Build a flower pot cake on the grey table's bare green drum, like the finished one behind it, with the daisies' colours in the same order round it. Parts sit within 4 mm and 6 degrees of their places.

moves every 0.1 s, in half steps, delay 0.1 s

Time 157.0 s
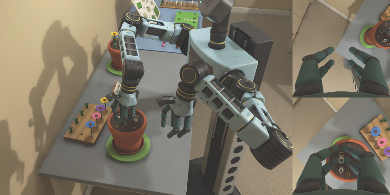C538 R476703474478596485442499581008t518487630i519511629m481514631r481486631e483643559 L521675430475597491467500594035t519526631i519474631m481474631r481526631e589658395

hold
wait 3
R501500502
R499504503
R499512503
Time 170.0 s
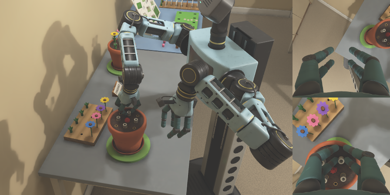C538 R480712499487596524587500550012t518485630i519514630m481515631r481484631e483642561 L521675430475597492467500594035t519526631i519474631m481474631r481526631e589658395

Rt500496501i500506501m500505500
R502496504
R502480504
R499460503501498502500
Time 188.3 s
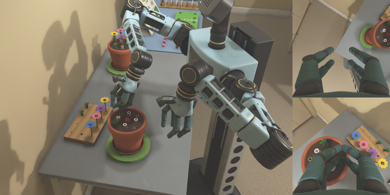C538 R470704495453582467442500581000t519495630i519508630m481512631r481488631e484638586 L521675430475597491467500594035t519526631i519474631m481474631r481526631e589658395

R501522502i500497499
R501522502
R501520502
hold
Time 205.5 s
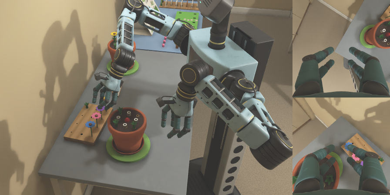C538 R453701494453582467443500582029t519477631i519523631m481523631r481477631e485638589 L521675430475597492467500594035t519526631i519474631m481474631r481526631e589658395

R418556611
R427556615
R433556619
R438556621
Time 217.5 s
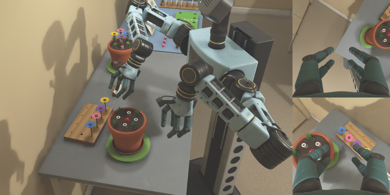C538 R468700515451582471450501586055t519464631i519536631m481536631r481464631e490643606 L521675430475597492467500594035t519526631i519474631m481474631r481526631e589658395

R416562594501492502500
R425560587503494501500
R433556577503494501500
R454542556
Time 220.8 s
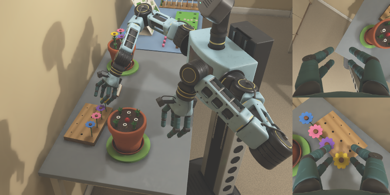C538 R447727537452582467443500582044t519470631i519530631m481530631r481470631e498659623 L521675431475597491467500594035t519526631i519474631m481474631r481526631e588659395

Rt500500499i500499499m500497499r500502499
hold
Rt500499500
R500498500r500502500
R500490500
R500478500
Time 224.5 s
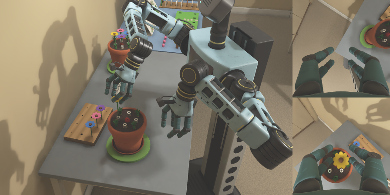C538 R469684486451581467443499582037t519473631i519526630m481528631r481470631e488630580 L521675430475597492467500594035t519526631i519474631m481474631r481526631e589658395

R502524504
R502526504
R502528504
R502528504e497504495
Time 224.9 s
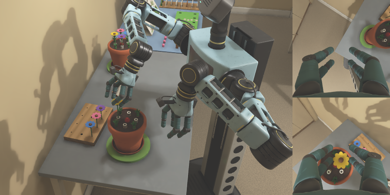C538 R468688486451581467443499582037t519473631i519526630m481528631r481470631e487631579 L521675430475597492467500594035t519526631i519474631m481474631r481526631e589658395

R502530504
R502528504
R502520504
R501510502
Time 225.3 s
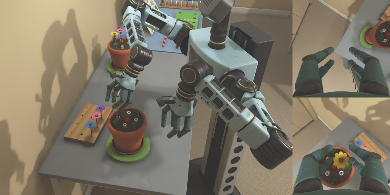C538 R469693486451581467443499582037t519473631i519526630m481528631r481470631e486632578 L521675430475597492467500594035t519526631i519474631m481474631r481526631e589658395

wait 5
R500498504
hold
hold
hold
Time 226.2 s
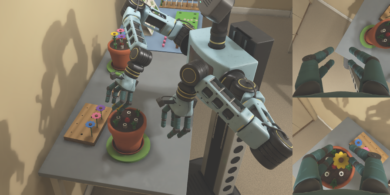C538 R468694486451581467443499582037t519473631i519526630m481528631r481470631e486632578 L521675430475597492467500594035t519526631i519474631m481474631r481526631e589658395

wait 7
Rt500499500i500501501m500499500r500502500
Rt500496500i500504501m500502500r500499500
Rt500494500i500507501m500505500r500497500
Rt500494500i500507500m500505500r500496500
hold
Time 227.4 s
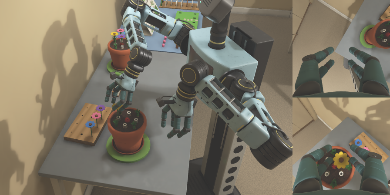C538 R468694486451581467443499582046t519469631i519530631m481531631r481469631e486632578 L521675430475597492467500594035t519526631i519474631m481474631r481526631e589658395

hold
hold
hold
R502486504
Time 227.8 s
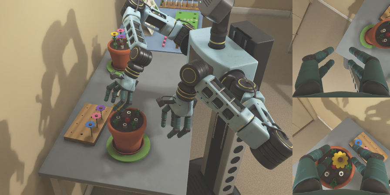C538 R468694486451581467443499582052t519466631i519534631m481534631r481466631e486632578 L521675430475597492467500594035t519526631i519474631m481474631r481526631e589658395

R502466504
R494442514
R483424530
R463442558
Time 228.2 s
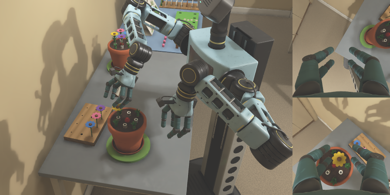C538 R468688487451581467443499582052t519466631i519534631m481534631r481466631e487631580 L521675430475597492467500594035t519526631i519474631m481474631r481526631e589658395

R443478585
R431518605502500499500e507536601
R423544613e510546604
R427560611e513552596
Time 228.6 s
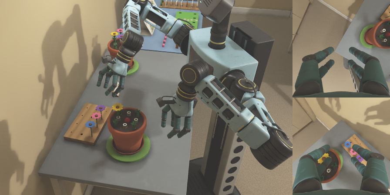C538 R459685500452581467443499582052t519466631i519534631m481534631r481466631e488633593 L521675430475597492467500594035t519526631i519474631m481474631r481526631e589658395

R431572606e516558588
R441590593e513558569
R452608576501500497500
R468614553
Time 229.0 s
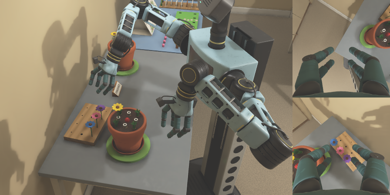C538 R447697517452581467443499582052t519466631i519534631m481534631r481466631e491642608 L521675431475597492467500594035t519526631i519474631m481474631r481526631e589658395

R481612534
R493584517
hold
hold
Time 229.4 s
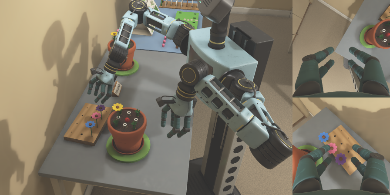C538 R444713522453582467443500582052t519466631i519534631m481534631r481466631e491650612 L521675431475597491467500594035t519526631i519474631m481474631r481526631e589658395

hold
R503500501
hold
R502506499t500498500i500501500m500502500r500498500
R503528496500502500500
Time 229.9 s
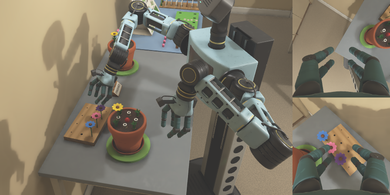C538 R444715523453582467443500582052t519466631i519534631m481534631r481466631e490651612 L521675431475597491467500594035t519526631i519474631m481474631r481526631e589658395

R505546496
R503554496
R502548499e490512489
R503538501
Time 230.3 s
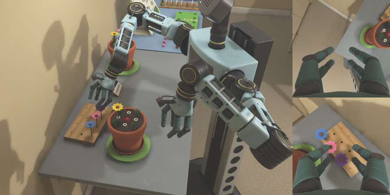C538 R444721522453582468443500582054t519464631i519535631m481535631r481465631e489653610 L521675431475597491467500594035t519526631i519474631m481474631r481526631e589658395

R504526503
hold
R503506501
hold
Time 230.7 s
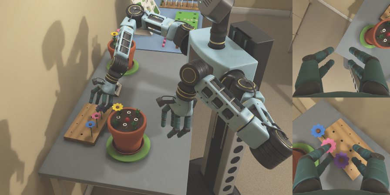C538 R444727522453582468444500583055t519464631i519535631m481535631r481465631e488655609 L521675431475597491467500594035t519526631i519474631m481474631r481526631e589658395

hold
R501500502
Rt500502500i500498500m500498500r500502500
Rt500509500i500492500m500492500r500508500
R502502504t500501500i500498500m500498500r500502500
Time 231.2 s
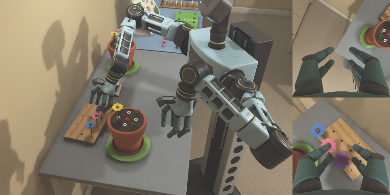C538 R444727522453582468443500582054t519465631i519535631m481535631r481465631e488655609 L521675431475597491467500594035t519526631i519474631m481474631r481526631e589658395

Rt500505500i500495500m500495500r500505500
Rt500505500i500495500m500494500r500505500
Rt500505500
Rt500505500i500495500m500498500r500502500
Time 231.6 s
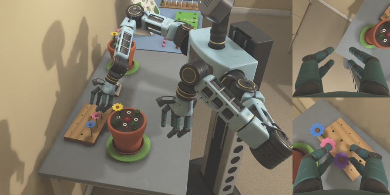C538 R444728522453582468443500582040t519472631i519528631m481529632r481471631e488655609 L521675431475597491467500594035t519526631i519474631m481474631r481526631e589658395

Rt500499500i500499499m500498499r500502499
Rt500499500
Ri500501500
hold
R501492502
R501482502
R503470501
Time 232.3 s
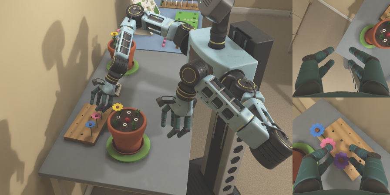C538 R444727522453582468443500582038t519473631i519527631m481529631r481470631e488655609 L521675431475597491467500594035t519526631i519474631m481474631r481526631e589658395

R503460501
R503442501
R500420500
R501396497498498501500e516462510
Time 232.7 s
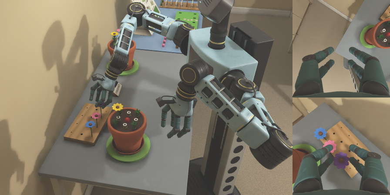C538 R444720522453582468443500582038t519473631i519527631m481529631r481470631e489653611 L521675431475597491467500594035t519526631i519474631m481474631r481526631e589658395

R500378496500494500500
R494374483500486500500
R484376463500478500500
R471394436500472500500
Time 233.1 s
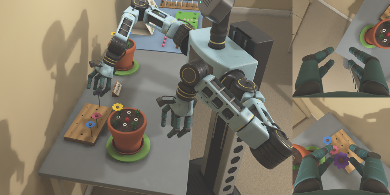C538 R443701520454582466440500580038t519473631i519527631m481529631r481470631e492647612 L521675431475597491467500594035t519526631i519474631m481474631r481526631e589658395

R460412413500466500500
R453436394498462501500
R449454385498458501500
R453466379498456501500
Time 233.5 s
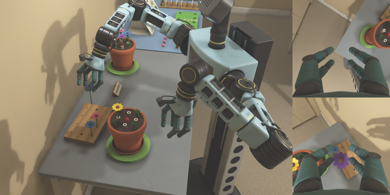C538 R436687506462582458425500567038t519473631i519527631m481529631r481470631e488642602 L521675431475597491467500594035t519526631i519474631m481474631r481526631e589658395

R461472377498454501500
R483472377496452502500e477510378
R509470380496452502500
R545466396496452502500
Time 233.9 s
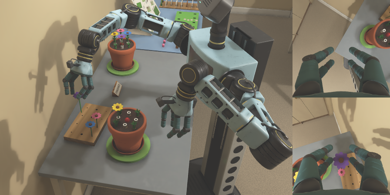C538 R431682485475582449411501545038t519473631i519527631m481529631r481470631e482643583 L521675430475597491467500594035t519526631i519474631m481474631r481526631e589658395

R581466419498454501500
R609468450498454501500
R626472475498454501500
R632478497497456499500
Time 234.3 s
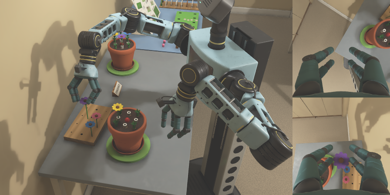C538 R444676472489582444402500519038t519473631i519527631m481529631r481470631e482643572 L521675430475597492467500594035t519526631i519474631m481474631r481526631e589658395

R633482509499458498500
R634496515499460498500
R631514519502464499500e500502531
R610538516502470499500e498508523
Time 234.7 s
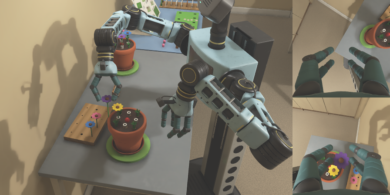C538 R466674472503582442400500496038t519473631i519527631m481529631r481470631e482642577 L521675430475597492467500594035t519526631i519474631m481474631r481526631e589658395

R579558513501476497500e495518518
R547556511501484497500
R523538507
hold
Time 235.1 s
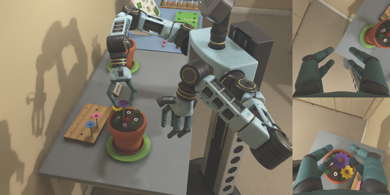C538 R479682473510582444401501483038t519473631i519527631m481529631r481470631e481644580 L521675430475597492467500594035t519526631i519474631m481474631r481526631e589658395

R504504505
hold
hold
hold
hold
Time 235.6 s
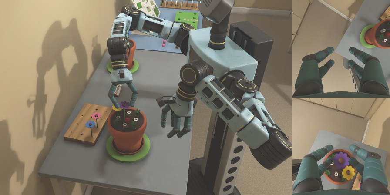C538 R479683473511582444402501482038t519473631i519527631m481529631r481470631e481645580 L521675430475597491467500594035t519526631i519474631m481474631r481526631e589658395

hold
R501502502
R499508503
R499514503
R500518504
R502524504
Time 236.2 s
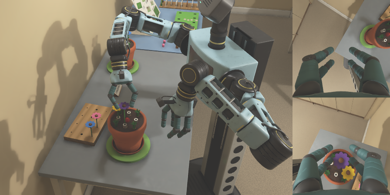C538 R479684473511582444402501482038t519473631i519527631m481529631r481470631e481645580 L521675430475597492467500594035t519526631i519474631m481474631r481526631e589658395

R502526504
R501528502
R501528502
R501530502
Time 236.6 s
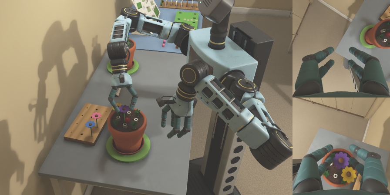C538 R479689473511582444402501482038t519473631i519527631m481529631r481470631e481647581 L521675430475597492467500594035t519526631i519474631m481474631r481526631e589658395

R502528504
R502520504
hold
hold
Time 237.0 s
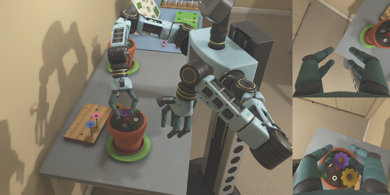C538 R479693473511582444402501482038t519473631i519527631m481529631r481470631e480649581 L521675430475597492467500594035t519526631i519474631m481474631r481526631e589658395

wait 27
Rt500499500i500501500m500499500r500501500
Rt500496500i500504500m500502500r500498500
Rt500494500i500507500m500505500r500496500
Rt500494500m500505500r500496500
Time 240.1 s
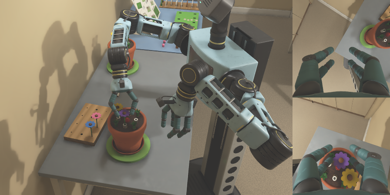C538 R479694473511582444402501482040t519472631i519528631m481529631r481470631e480649581 L521675430475597492467500594035t519526631i519474631m481474631r481526631e589658395

hold
hold
hold
hold
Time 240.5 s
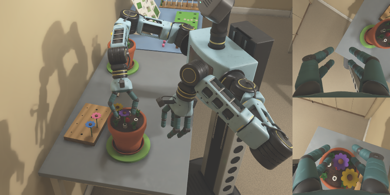C538 R479694473511582444402501482051t519466631i519533631m481534631r481467631e480649581 L521675430475597491467500594035t519526631i519474631m481474631r481526631e589658395

R502484504
R500464504
R483446510
R459440522
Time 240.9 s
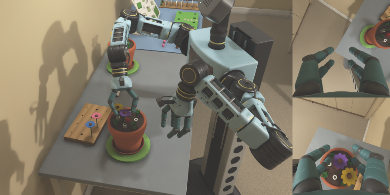C538 R479691474511582444402501482052t519466631i519533631m481534631r481466631e480648581 L521675430475597492467500594035t519526631i519474631m481474631r481526631e589658395

R428450535
R403468547498500501500
R387484555
R379496558e498516514
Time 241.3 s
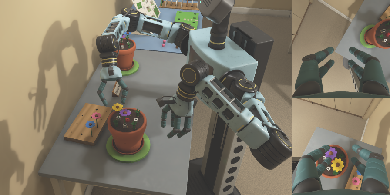C538 R467683479511582444402501482052t519466631i519533631m481534631r481466631e481648583 L521675430475597492467500594035t519526631i519474631m481474631r481526631e589658395

R381510557e498514505
R387528555501502502500e495522498
R404558544e493536495
R426586536e491546495
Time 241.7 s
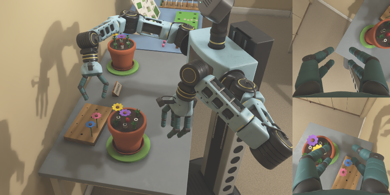C538 R447685488511582443402501482052t519466631i519533631m481534631r481466631e480651585 L521675430475597491467500594035t519526631i519474631m481474631r481526631e589658395

R453612523499502503500e495548503
R477626513e495550504
R492622506e496552502
R499606503
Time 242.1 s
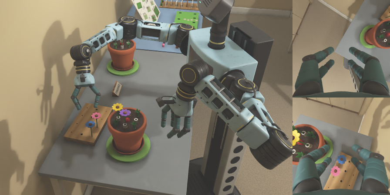C538 R439701492510581443402500483052t519466631i519533631m481534631r481466631e479658585 L521675430475597491467500594035t519526631i519474631m481474631r481526631e589658395

R504574503
R504540503
hold
hold
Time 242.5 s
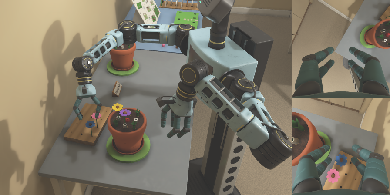C538 R439715492510581443401500483052t519466631i519533631m481534631r481466631e479665585 L521675430475597491467500594035t519526631i519474631m481474631r481526631e589658395

hold
R502520504t500499500i500502500m500502500r500498500
R501542506503502501500
R501554506
R501550506t500499500
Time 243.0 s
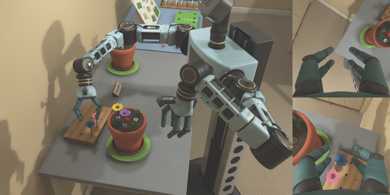C538 R439718492510582443401500483053t519465631i519534631m481535631r481465631e479666585 L521675430475597491467500594035t519526631i519474631m481474631r481526631e589658395

R502540504500500500500
R504528503
R503516501
hold
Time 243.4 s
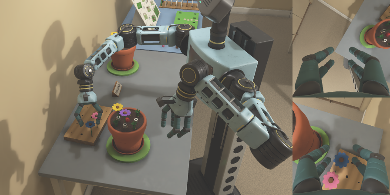C538 R439726493509582444401500484054t519465631i519535631m481536631r481465631e479669585 L521675430475597491467500594035t519526631i519474631m481474631r481526631e589658395

R501502502
hold
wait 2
Rt500511500i500489500m500489500r500511500
R501502502t500501500i500498500m500498500r500502500
